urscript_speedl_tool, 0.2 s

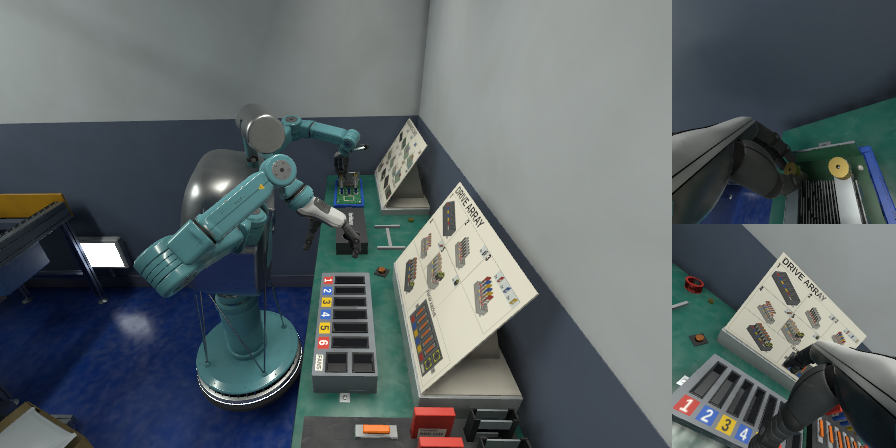R -25 461 654, 0 100 0, 98 0 -19, 96, tips 15 -12 123, 21 106 124, 4 106 125. L 12 637 1551, 0 100 1, 52 0 -85, 17, tips 15 -29 125, 24 -61 126, 6 -62 126. Base. Camera 701, -1 52 86, 100 3 0

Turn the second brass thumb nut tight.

speedl(in_tool([0.000, 0.000, 0.000, 0.00, 0.00, 0.00]), a=5) # right
rq_move(0) # right
set_thumb([0.000, 0.000, 0.000]) # right
set_index([0.000, 0.000, 0.000]) # right
set_middle([0.000, 0.000, 0.000]) # right
speedl(in_tool([0.001, -0.004, -0.001, -0.04, -0.02, 1.45]), a=5) # left
rq_move(254) # left
set_thumb([0.002, -0.048, -0.012]) # left
set_index([-0.002, 0.007, -0.003]) # left
set_middle([0.000, -0.003, -0.007]) # left
set_base([0.000, 0.000, 0.00])
